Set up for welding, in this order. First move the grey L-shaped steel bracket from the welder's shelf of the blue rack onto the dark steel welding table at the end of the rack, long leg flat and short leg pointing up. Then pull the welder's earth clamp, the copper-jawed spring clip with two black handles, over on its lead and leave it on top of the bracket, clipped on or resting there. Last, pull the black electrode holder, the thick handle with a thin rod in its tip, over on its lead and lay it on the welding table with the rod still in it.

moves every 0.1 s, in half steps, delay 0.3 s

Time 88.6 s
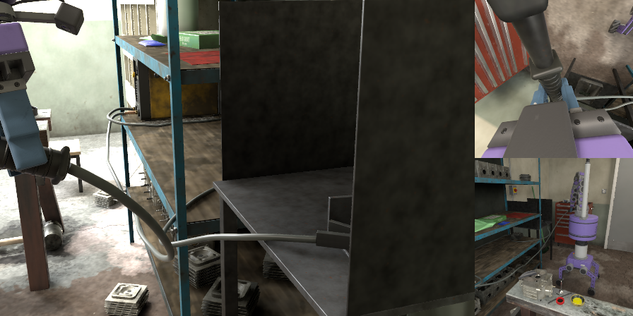C516 R446541377531591472444541572030e407429410

R496494501495488505500
R501496504493482505500e492498489
R507500519488462512500
R514506536485442521500e514504512
R523510555485434522500e527508528
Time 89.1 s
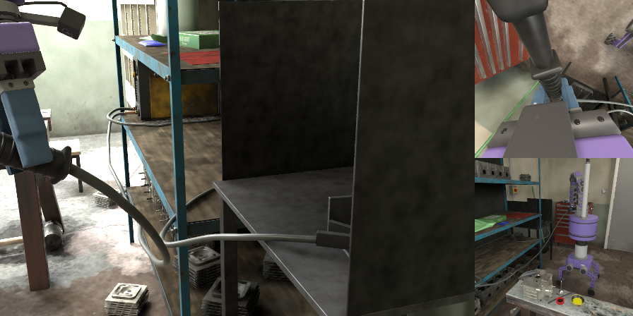C516 R446541378528592473430539560030e413430417

R529514570486428524500e541512544
R535518584488428524500e551516559
R540522593489428524500e555520570
R546524604490426526500
R551526612490424526500
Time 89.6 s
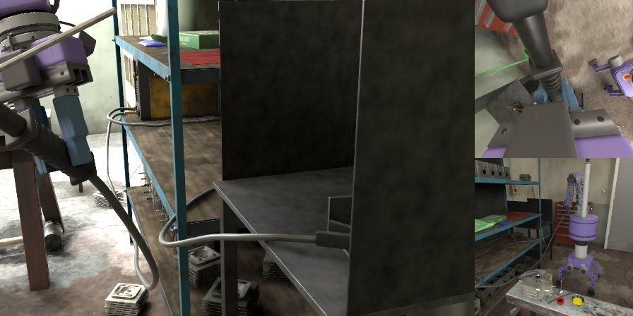C516 R452546394523595478403524502030e422432427

R556528615491426524500
R557530619493428521500
R565530620493430519500
R563534622493436517500
R571532619496444513500
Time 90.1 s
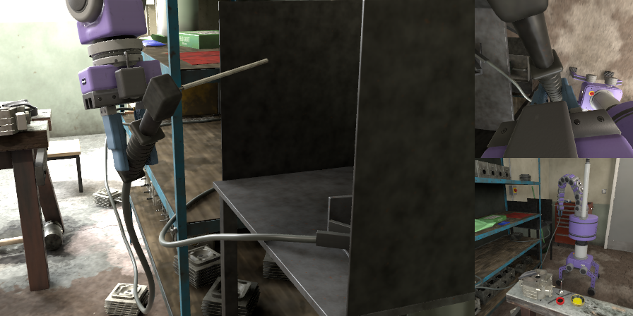C516 R467555423512598482423498436030e438441454

R570534613500450512500
R573534606503456510500
R574534600507460505500
R572534590513466504500
R573532578517472504500
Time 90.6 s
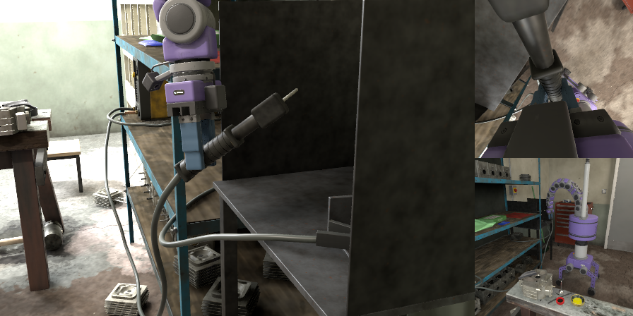C516 R487566454506598482466485407030e450456476

R568526558522478501500e541552453
R553522542524486500500e537554440
R538514527522492499500e526542443
R522506515518496497500
R509498507512500498500
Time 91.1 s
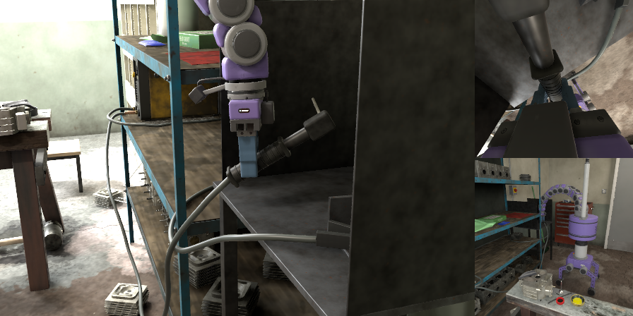C516 R505576473503600496491497400030e461471470

hold
hold
R498494502
hold
hold
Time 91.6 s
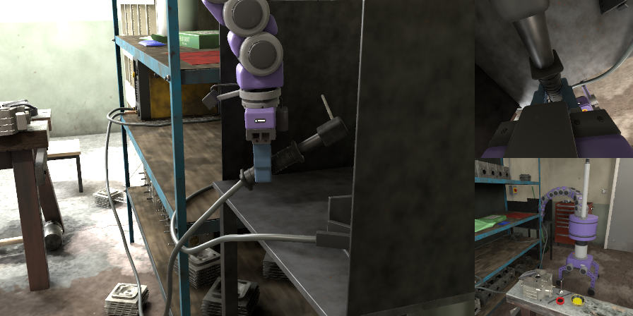C516 R508578475503600505492505400030e463474465

hold
hold
hold
hold
hold
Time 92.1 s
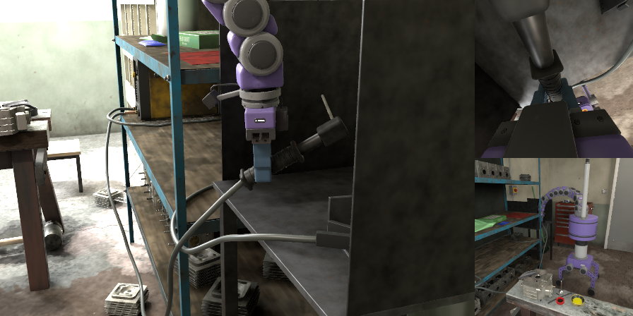C516 R508578476503600505492505400030e463474465

hold
R502498502
R505502503502502498500e506516489
R507508507504504499500e509524482
R511512508504506499500e515530481
R516516510504506499500
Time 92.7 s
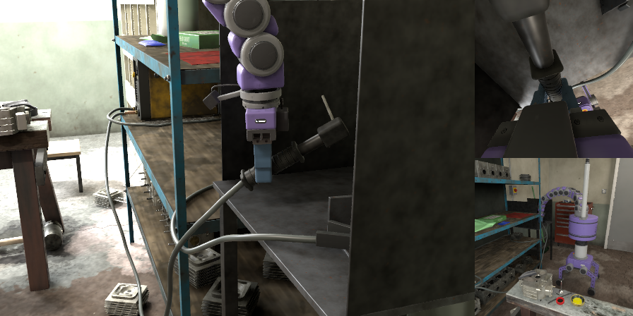C516 R509579476503600505492505400030e463476464

R514520510504506501500
R514522510504508499500
R515518508506508497500
R513516506506506497500
R512512502505506495500
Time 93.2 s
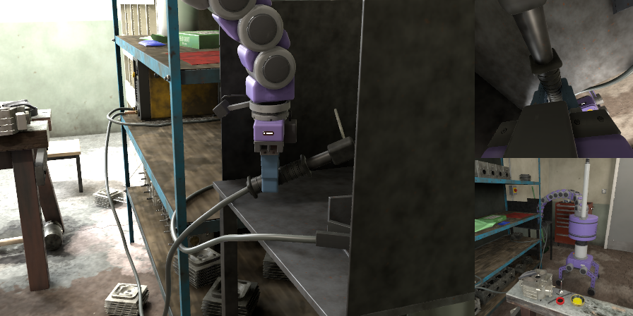C516 R513585478501600507487507401030e468483461

R512512502505506493500
R508508499505504495500
R506508499
R504504499504502497500
hold
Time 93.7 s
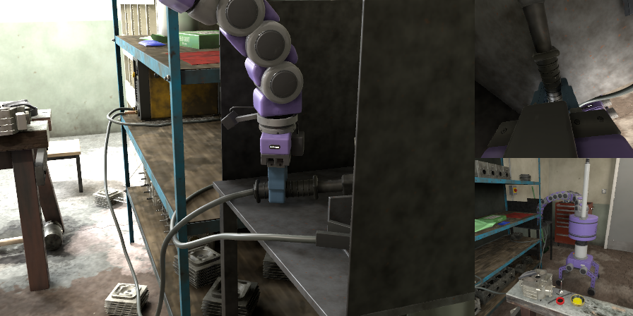C516 R516589479502599512482512402029e471488458

R500500500
hold
hold
hold
hold
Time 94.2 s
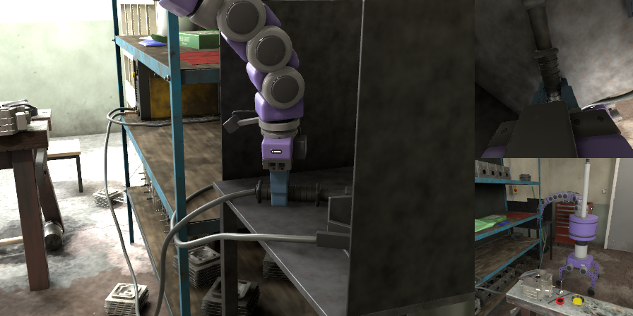C516 R516590479503599513482513403029e471489457

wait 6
R498494500500500500500
hold
hold
hold
hold
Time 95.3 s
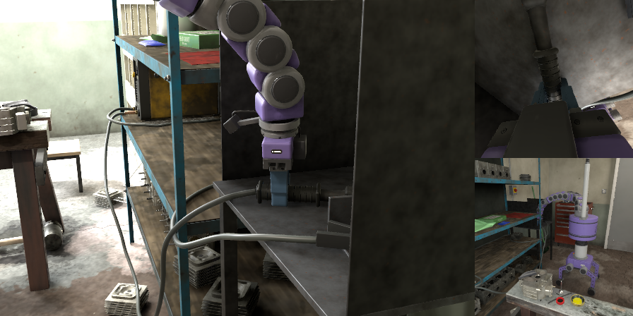C516 R517590479503599513482513403029e471489457

R498498500500500500521
hold
hold
hold
hold
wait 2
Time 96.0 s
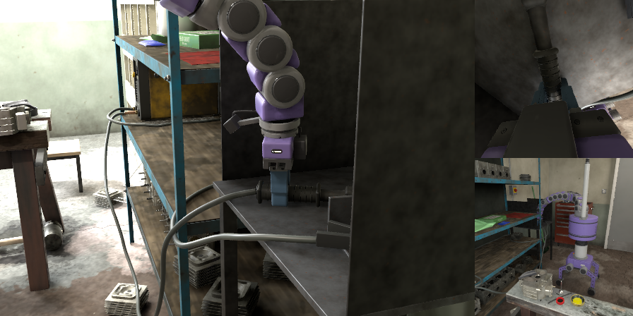C516 R517590479503599513482513403034e471489457

hold
R498496500
R498494500502500498500
R498490500
R498480498
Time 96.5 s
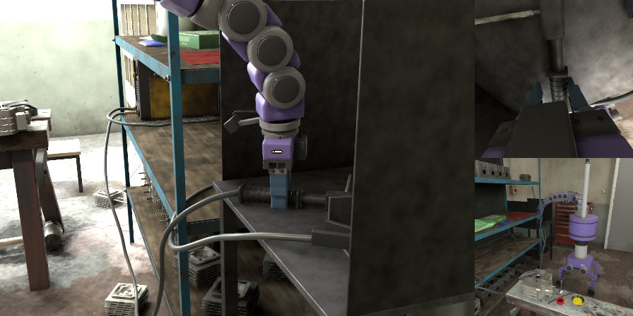C516 R517590479502599513482513403050e471489457

R496470499500500500503
R491458495
R487448492498502500509
R478444487494502501500
R467442485492502501507
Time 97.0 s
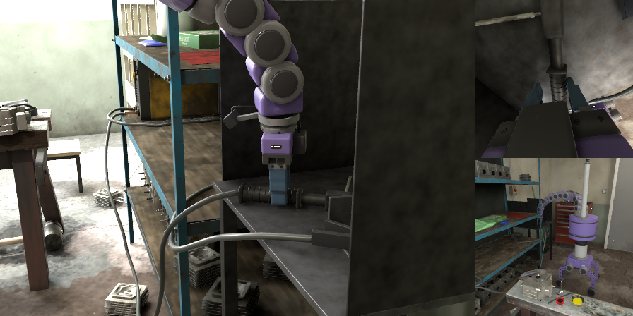C516 R516586479503599514482514403053e469484457

R458438478492504503500
R450440475491504505504
R450442477489504506500
R452450479489504506500
R461456482490502503500
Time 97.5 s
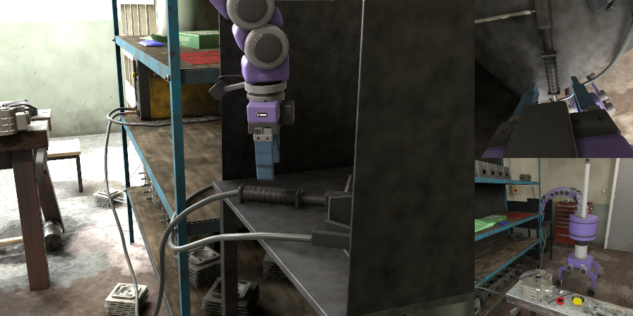C516 R508571473503600508478509403070e460468463

R470468486492502503500
R483482493
hold
hold
R498496500
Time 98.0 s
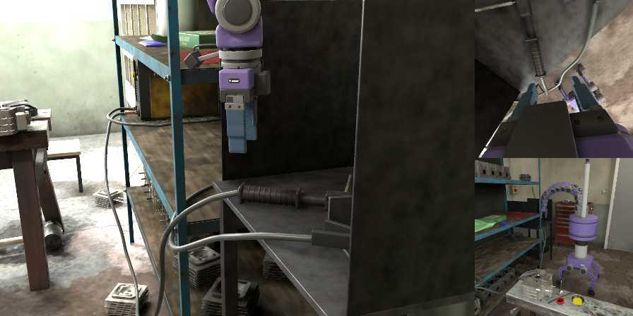C516 R498560468501600500474501403070e452459470

hold
hold
hold
hold
hold
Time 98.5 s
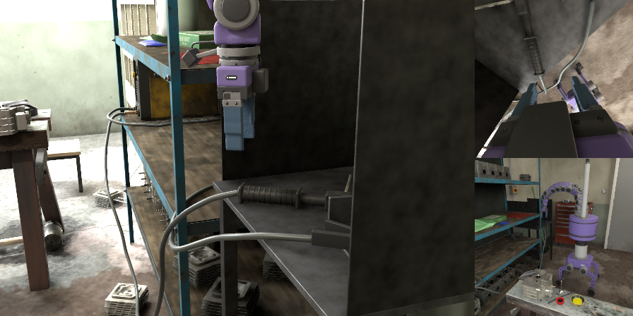C516 R498560468500600500475500403070e452459470

hold
hold
hold
hold
hold
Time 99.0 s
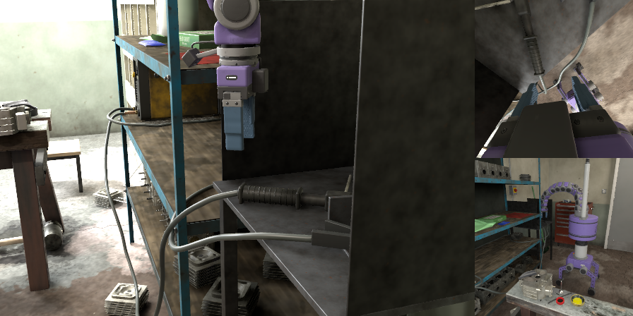C516 R498560468500600500475500403070e452459470

done
